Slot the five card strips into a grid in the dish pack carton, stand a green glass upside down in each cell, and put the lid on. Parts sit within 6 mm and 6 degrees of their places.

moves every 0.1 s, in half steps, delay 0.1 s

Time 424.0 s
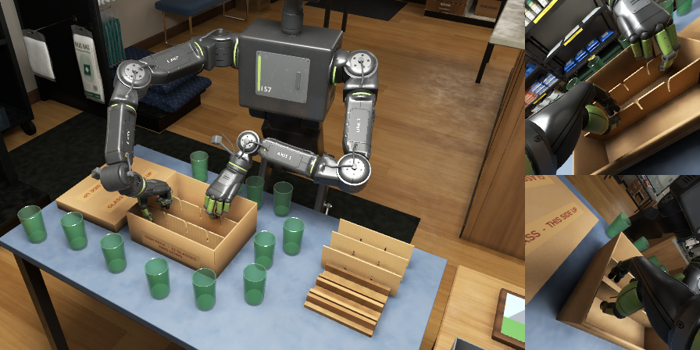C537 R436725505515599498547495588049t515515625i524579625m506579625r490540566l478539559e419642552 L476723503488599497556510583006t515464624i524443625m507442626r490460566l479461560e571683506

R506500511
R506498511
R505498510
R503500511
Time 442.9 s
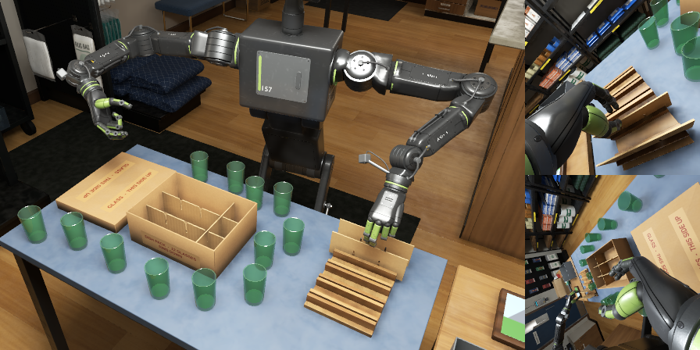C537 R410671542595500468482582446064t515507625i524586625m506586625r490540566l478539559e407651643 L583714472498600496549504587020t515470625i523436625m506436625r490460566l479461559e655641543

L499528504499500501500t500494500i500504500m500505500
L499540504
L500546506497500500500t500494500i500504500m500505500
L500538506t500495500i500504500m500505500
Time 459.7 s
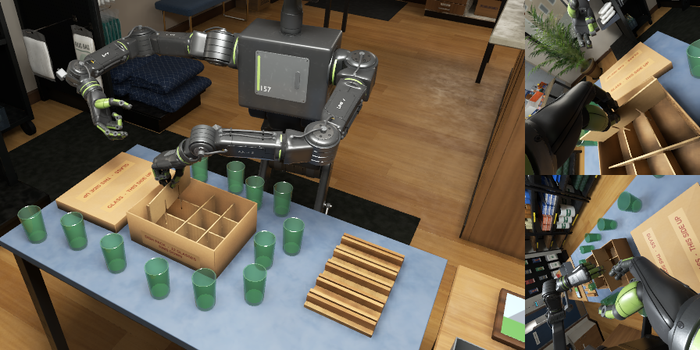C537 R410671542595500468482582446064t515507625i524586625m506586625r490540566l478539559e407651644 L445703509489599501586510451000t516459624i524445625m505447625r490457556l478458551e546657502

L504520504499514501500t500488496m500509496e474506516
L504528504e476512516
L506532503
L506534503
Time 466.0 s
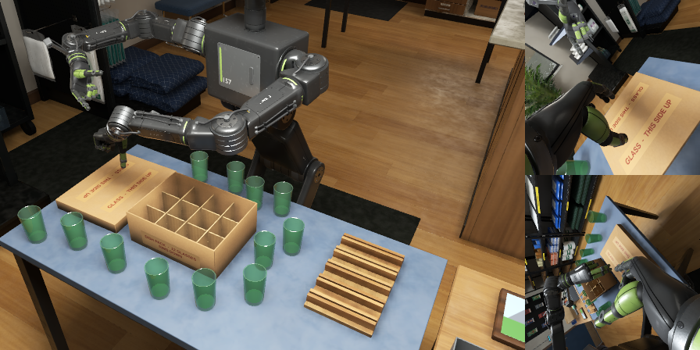C537 R370672596576500435463582456072t515488623i515606624m506543574r490540566l478539559e405651692 L390705553490599506557510419076t515498624i524408626m506407626r490460566l478461559e481656509

B509463427
B509465432
R510496501499498501500 B509468438
B507472446
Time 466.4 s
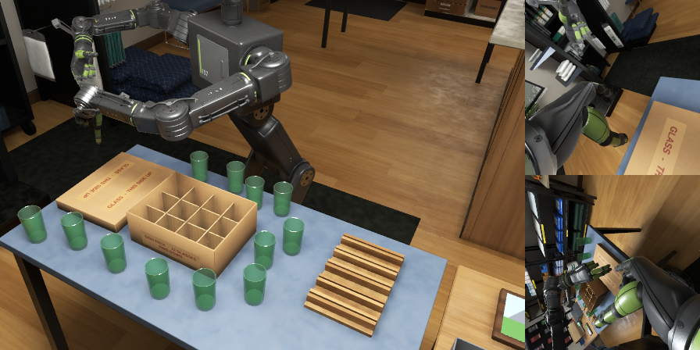C537 R358672628563500422456582464072t515488623i515606624m506543574r490540566l478539559e410651712 L370705582492599507541510409076t515498624i524408626m506407626r490460566l478461559e455656520

B506478456
B505484467
B503490479
B501495491
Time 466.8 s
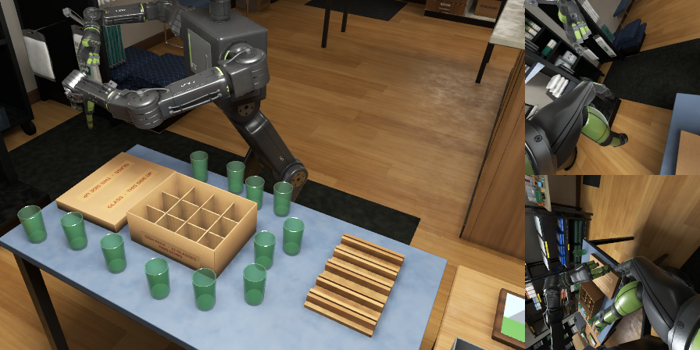C537 R353671651552500415451582470072t515488623i515606624m506543574r490540566l478539559e417651731 L359705604493599508529510405076t515498624i524408626m506407626r490460566l478461559e432656533

hold
hold
hold
hold
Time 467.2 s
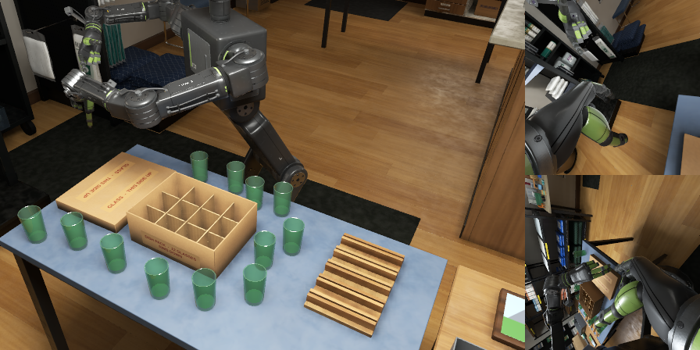C537 R354671651552500415451582470072t515488623i515606624m506543574r490540566l478539559e417651731 L359705604493599509529511405076t515498624i524408626m506407626r490460566l478461559e432656534

hold
hold
hold
hold
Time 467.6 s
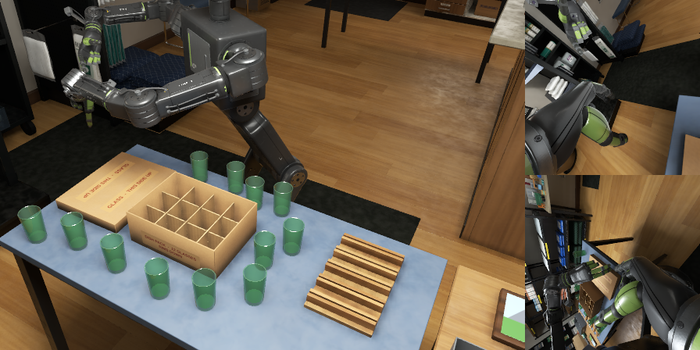C537 R353671651552500415451582470072t515488623i515606624m506543574r490540566l478539559e417651731 L359705605493599509529510405076t515498624i524408626m506407626r490460566l478461559e432656534

R507498487501500499500t500504501i500496501 L511500474500488500500
R508500474503500497500t500512502i500488502 L516502446500472500500
R512498459503500497500t500511501i500487501 L520502412500456497500
R513498449503500494500t500513500i500486500 L524502388500444497500
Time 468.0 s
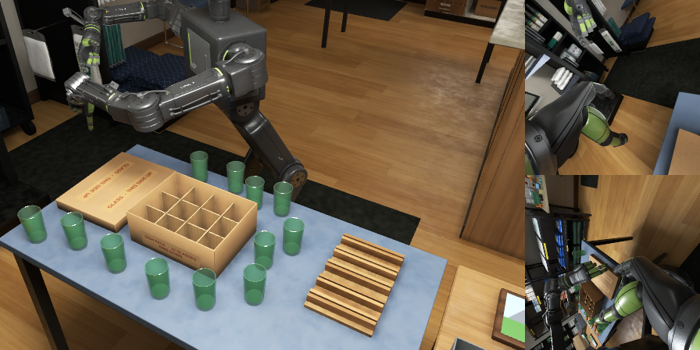C537 R354671646552500415452583471057t515497625i515595626m506543574r490540566l478539559e415650731 L361705593492599507547510412076t515498624i524408626m506407626r490460566l478461559e437654523

R513498446504500493500t500510500i500495500 L526504379500440497500e552480425
R510498446504500493500t500505500i500495500 L528504380501440496500
R511500447504500493500t500503500i500495500 L527504382500440494500
R511500447504500493500t500509500i500488500m500500498r500500499l500500499 L527506382500440494500
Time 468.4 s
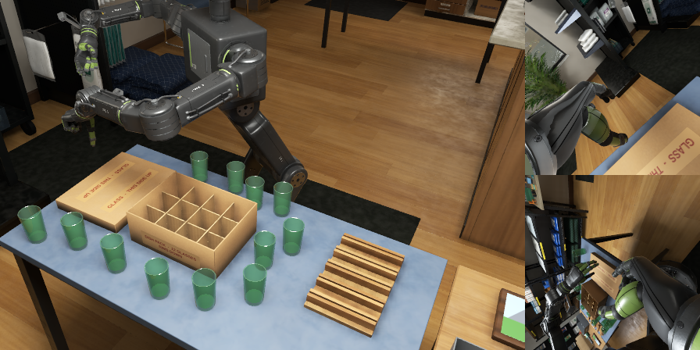C537 R355671635552500415456586474045t515506625i516588625m506543574r490540566l478539559e410647729 L365706569492600505577509437076t515498624i524408626m506407626r490460566l478461559e448649508

R511498447503502494500t500505500i500495500m501500500r499500500l501500500 L528506383500440494500
R511498445503502494500t500499500i500503500m500500501r500500501 L528506380500438494500e542498471
R511498445504500493500t500496500r500500501l500500501 L528506380500438497500e540498475
R511498447504500493500 L527504382500440497500
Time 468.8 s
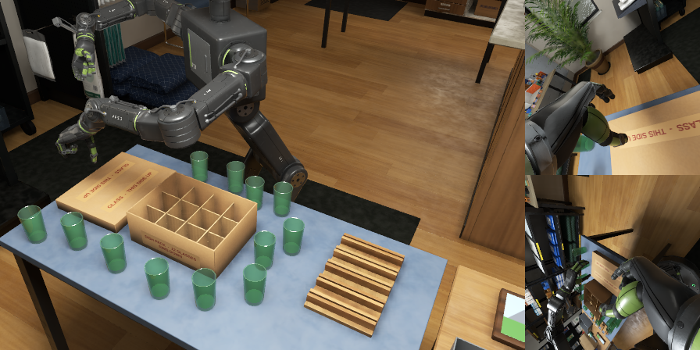C537 R356671623552500414460589476039t515510625i515583625m506543574r490540566l479539559e404643726 L370707543494600502598506479076t515498624i524408626m506407626r490460566l478461559e462647497

R511498447506500494500 L527506382500440494500
R508498447506500494500 L527506382500440494500
R508498447503502494500e439476445 L525506380501440496500e508504497
R511500447503502494500 L525506380500440497500e500502500
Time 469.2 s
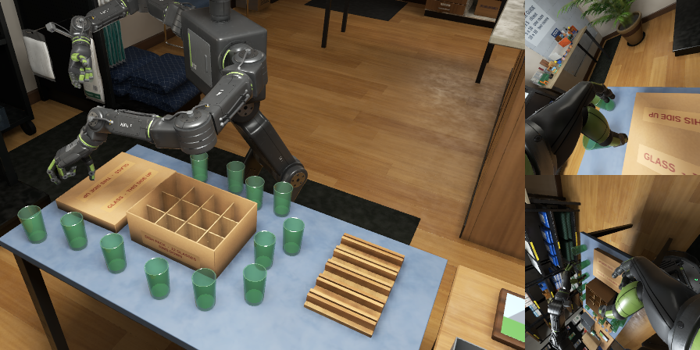C537 R357671611552501414465591479042t515508625i515586625m506543575r490540566l478539560e396637720 L374708516497600501597503525076t515498624i524408626m506407626r490460566l478461559e472647492

R513500446504500493500 L527508385498440496500e494504503
R510498449504500493500 L524512393498444496500e478510509
R507500460504500496500 L518522426500454497500
R506500473503500497500 L512528461500466497500
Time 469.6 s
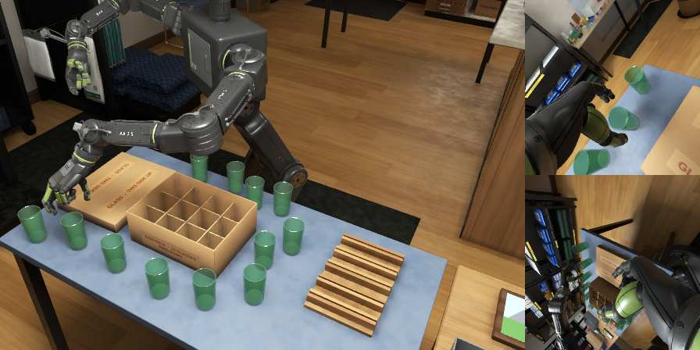C537 R359671598552500414470594482042t515508625i515586625m506543575r490540566l478539560e387633711 L379711490499600500575500567076t515498624i524408626m506407626r490460566l478461559e476647490

R507500487501502499500 L507522487499482499500
hold
hold
hold
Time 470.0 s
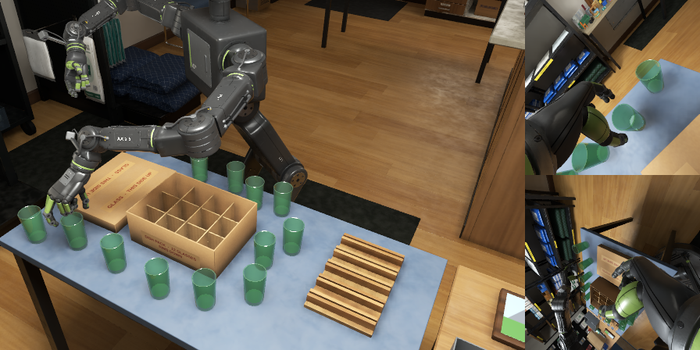C537 R359671596551500414470594483042t515508625i515586625m506543575r490540566l478539560e386633710 L379713488500600500569500572076t515498624i524408626m506407626r490460566l478461559e475649491

L503514503
L501530501t500493500i500505500m500506500
L501544501t500487500i500511500m500512500
L504548501t500487500i500511500m500512500
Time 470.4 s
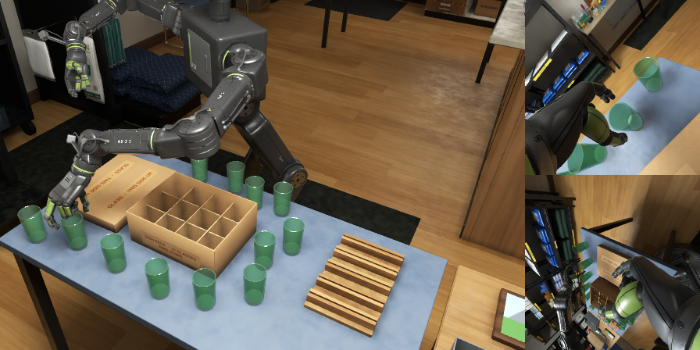C537 R359671596551500414470594483042t515508625i515586625m506543575r490540566l478539560e386633710 L379717488500600500569500572070t515495624i524410626m506410626r490460566l478461559e474650491

L506536503t500488500i500511500m500512500
L504520501t500504500i500508500m500511500
L504510501t500493500i500504500m500503499r500500499
L506510503t501481497i499506499m500505498r500500497l501500498
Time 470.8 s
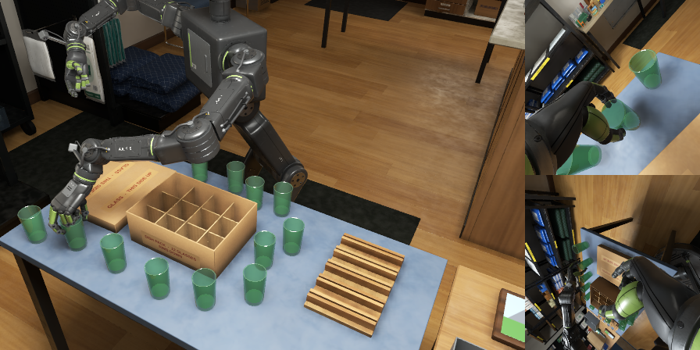C537 R359671596551500414470594483042t515508625i515586625m506543575r490540566l478539560e386633710 L378723488500600499569501572053t515490624i524421626m506423626r490460566l478461559e473654492

L506506503501500499500t502470495i499508499m500506498
Lm500508498r500500497l501499497
L504492501t502472494i499514498m499513497r500500497
L504474501i499515498l501500498e475492509
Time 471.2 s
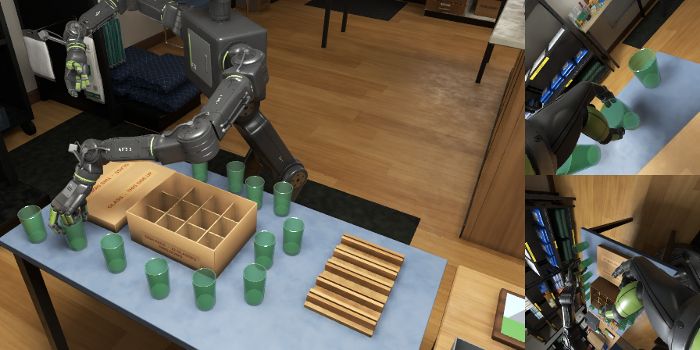C537 R359671596551500414470594483042t515508625i515586625m506543575r490540566l478539560e386633710 L379723488500600500569500572050t515485624i524419626m506421625r490460562l479460556e473654492

L504436501r500500497l500500498e480472503
L504404501l500500498e482462502
L504388504e480458503
R506500500 L507392510506498500500r500499498l500499498e482462505
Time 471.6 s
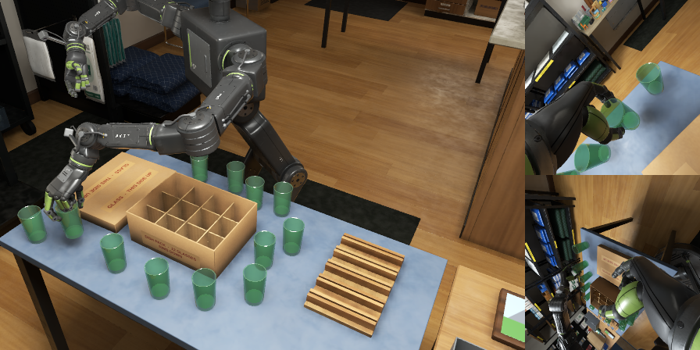C537 R359671596551500414470594483042t515508625i515586625m506543575r490540566l478539560e386633710 L378708488500600500569500572050t515485624i524419626m506421625r490460559l479460554e475648491

R510504493 L511416529524492504500e489474503
R517510483 L515446551543486507500
R521512475 L520466566555482511500i498515498r499499498l500499498
R522512471 L522474576561478514500
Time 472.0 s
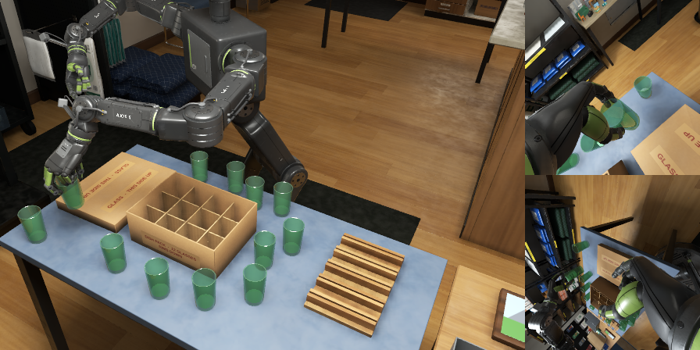C537 R361672592551500414470594482042t515508625i515586625m506543575r490540566l478539560e384633708 L381690499494596527563483576050t515485624i524419626m506421625r490459557l478459552e480641489

R522514471 L525482579564476514500
R522514471 L525482581565478512500r500498499
R522514471 L525482581565478512500e516526498
R523512472 L523484583567478514500
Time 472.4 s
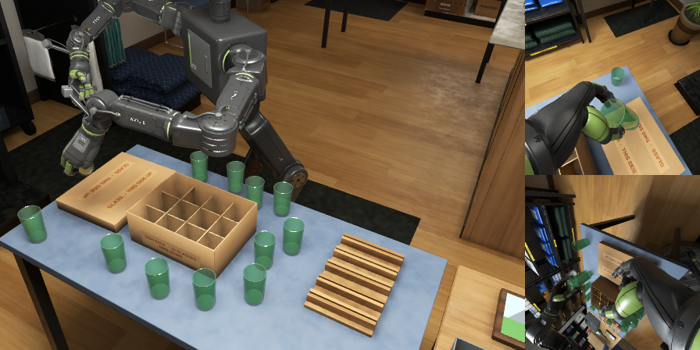C537 R365676585551500414470594482042t515508625i515586625m506543575r490540566l478539560e381632703 L385685518477571567553452570050t515485624i524419626m506421625r490457556l478458551e489646487

R522512474 L524486586567478514500
R520514473 L524486586565476512500
R522510471 L519488587565476512500
R522506471e472492446 L516490584563478512500
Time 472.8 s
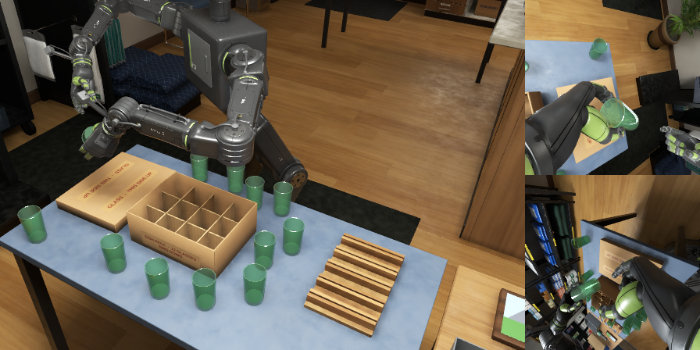C537 R369678580551500414471594482042t515508625i515586625m506543575r490540566l478539560e378631699 L388681535461535585548429551050t515485624i524419626m506421625r490457555l478458551e496651486

R519502477 L506496569551482510500
R515500484 L496500551536488509500
R508502494 L497504530520494505500
L500502511
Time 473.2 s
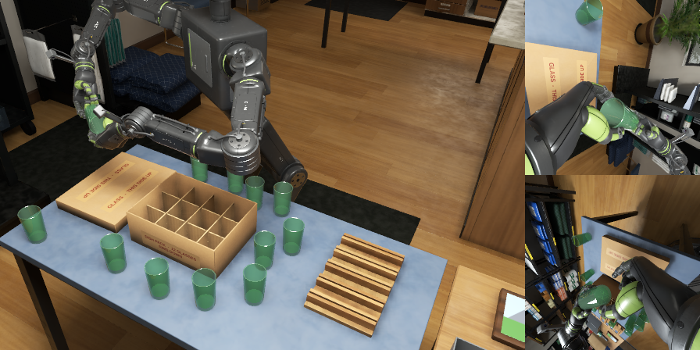C537 R372678575551500414471594483042t515508625i515586625m506543575r490540566l478539560e376629694 L388678548450501586549418530050t515485624i524419626m506421625r490457555l478458551e500658488

hold
hold
R514502494
R522502485500502500500
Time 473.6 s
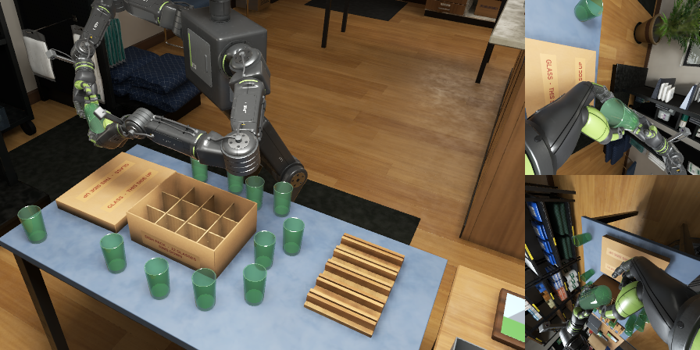C537 R372678575551500414471594483042t515508625i515586625m506543575r490540566l478539560e376628693 L388678549449500586549418529050t515485624i524419626m506421625r490457555l478458551e500659488

R529502475
R533502468499502501500t500506500i500494500
R532502467t500512500i500488500
R523502472500500500500i500488500 L503502503t503474495m501513497
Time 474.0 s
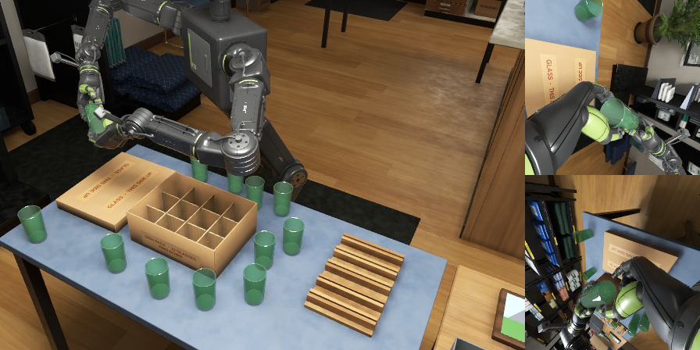C537 R378679567550499413470594482034t515513625i515580625m506543575r490540566l478539560e373625686 L388678548449500586549418529050t515485624i524419626m506421625r490457555l478458551e500659488

R515504484t500510500i500489500 L503504506
R510504495t500501499i500496499 L503506506
R507504501t501511498i501486498m500500497r500500498l501500498 L503506508
R507506501t502521496i503477495r500500497 L502506510t502480496i499511498m500510498
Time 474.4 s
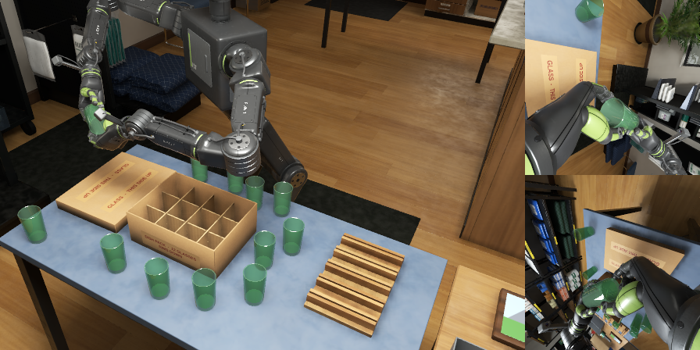C537 R379679565550499413471594482030t515515625i515577625m506543575r490540566l478539560e372625684 L388679548449500586549418529050t515485624i524419626m507421625r490457555l478458551e500659488

R506506500t502525495i503475494m500500497l501500497 L502508507t501493500i499504500m500503500
R506506500t502527494i503474493m500500497r500500497 L502508507t500501500i500499500m500499500
R506506500m500500497r500500497l501500497 L502508507t500503500i500496500m500497500
R506504500m500500497r500500497 L502506507t500504500i500495500m500495500
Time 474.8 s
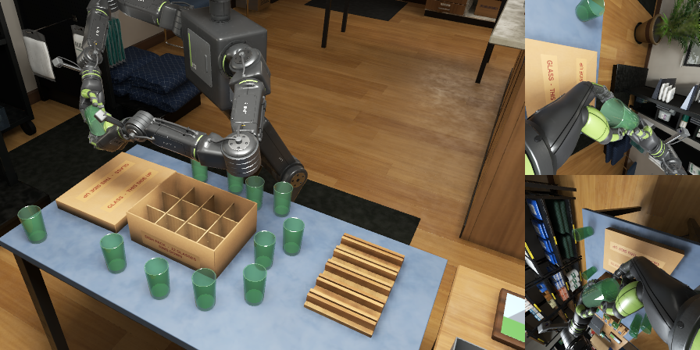C537 R380681565550499413471594482028t515516624i515575625m506543570r490540562l479539556e372626683 L388680548449500586549418529054t515487624i524418625m507419625r490457555l478458551e500660488

R504504501m500500497r500500497l500500498 L503506506t501515500i500486500m500486500r500502504l500502504
R503506506m500500497r500500497l500500498 L504508501t500511500i500492500m500489500l500501503
R496504516 L512506490r500502507l501502506
R494504524499498504500m501500497r500501498l500501498 L520506473497500500500t500501500r500500504l501501503
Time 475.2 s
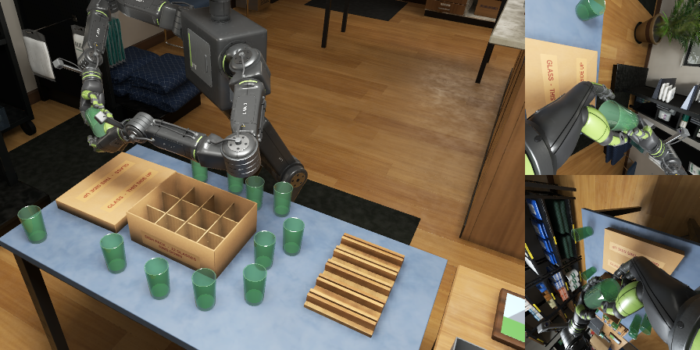C537 R379682566550499413471594482028t514516624i515575625m506544566r490540559l479539553e372627684 L389682547449500586549418529077t515499624i524408626m507407625r490459560l478460554e501660488

R507502515496486516500 L526508455487502496500r500500503l500500502
R528502496494472530500 L527514443477504492500r500500502l500500502
R546502475491460541500m500501498r500501499l500501499 L524516434469508490500t500499500r500500502
R560502460491454547500e478508427 L521520432464510488500r500500502
